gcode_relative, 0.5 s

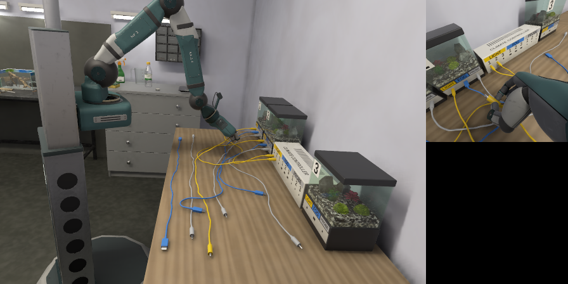R 555 -175 87, 67 36 -65, 16 -93 -34, 0, tips 19 35 106, 19 55 108, 7 45 63. Base. Camera -175 -1076 491, 53 77 -35, 84 -54 8

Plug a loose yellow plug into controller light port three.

G91 G1 X23.6 Y-113.1 Z-22.2 A11.9 B6.9 C-19.9 S0.0
M100 (thumb) 0.0 1.2 -1.6
M100 (index) 0.4 -1.2 -2.6
